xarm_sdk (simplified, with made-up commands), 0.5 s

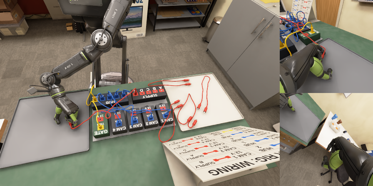R 402 -402 203, 3 -17 -99, 98 17 0, 11, tips 17 29 106, 17 66 108, 6 44 74, -10 40 66, -21 39 60. L 604 -48 12, 64 -14 -76, -26 -97 -4, 39, tips 15 -10 115, 15 -85 116, 6 -44 74, -10 -40 66, -21 -40 57. Base. Camera 808 285 625, -57 1 -82, -5 100 5
right.set_servo_cartesian([402.4, -402.1, 202.6, 179.9, 9.7, 100.0])
right.set_gripper_position(99)
right.move_thumb(17.3, 28.5, 106.2)
right.move_index(17.4, 65.9, 107.7)
right.move_middle(6.1, 43.5, 73.7)
right.move_ring(-9.9, 40.1, 65.8)
right.move_little(-21.1, 39.4, 59.7)
left.set_servo_cartesian([604.2, -48.5, 12.3, -177.0, -40.7, -16.8])
left.set_gripper_position(345)
left.move_thumb(15.3, -10.4, 115.3)
left.move_index(15.0, -85.1, 116.3)
left.move_middle(6.2, -43.6, 74.1)
left.move_ring(-9.8, -40.0, 65.8)
left.move_little(-21.3, -39.6, 57.2)
base.move(0.0, 0.0, 0.0)

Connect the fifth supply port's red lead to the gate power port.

right.set_servo_cartesian([402.6, -402.2, 202.4, 179.9, 9.7, 100.0])
right.set_gripper_position(100)
right.move_thumb(17.2, 28.7, 106.2)
right.move_index(17.3, 65.8, 107.6)
right.move_middle(5.7, 43.9, 73.3)
right.move_little(-20.8, 39.4, 59.8)
left.set_servo_cartesian([604.2, -49.1, 11.5, -176.9, -40.7, -16.8])
left.set_gripper_position(381)
left.move_thumb(13.8, -5.5, 115.2)
left.move_index(15.0, -84.7, 116.3)
left.move_middle(6.3, -43.7, 74.3)
left.move_ring(-9.9, -40.4, 65.4)
left.move_little(-21.3, -39.6, 59.7)
base.move(-0.1, 0.0, 0.0)
